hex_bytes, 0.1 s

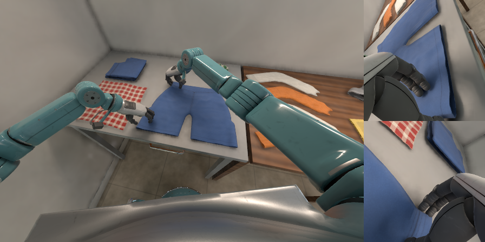R -36 460 538, 10 98 15, -85 0 53, 45, tips 15 17 124, 21 77 125, 4 77 125. L -178 461 295, -2 100 10, -97 0 -23, 45, tips 15 -17 124, 21 -77 125, 4 -77 125. Base. Head -6 57. Camera 1302, 0 84 54, 100 0 0

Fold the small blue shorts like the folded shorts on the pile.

80280180C80080080085C80080080080080080080080080080180080D80080080087C800800800800800800800800800800800800800800
